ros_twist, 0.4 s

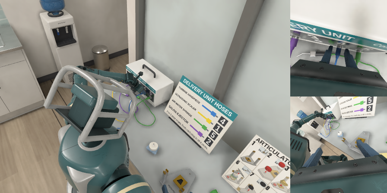R 254 -249 250, 35 85 -41, 76 -51 -41, 110. L 517 494 84, 54 9 -83, 13 -99 -2, 38. Base. Camera -26 -436 1035, 38 63 -68, 87 -50 3

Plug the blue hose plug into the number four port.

right_twist: {linear: {x: 0.000, y: 0.000, z: 0.000}, angular: {x: 0.00, y: 0.00, z: 0.00}}
right_gripper: {position: 0.110}
left_twist: {linear: {x: -0.072, y: -0.009, z: 0.163}, angular: {x: -0.01, y: -0.02, z: 0.02}}
left_gripper: {position: 0.080}
cmd_vel: {linear: {x: 0.000, y: 0.000}, angular: {z: 0.000}}
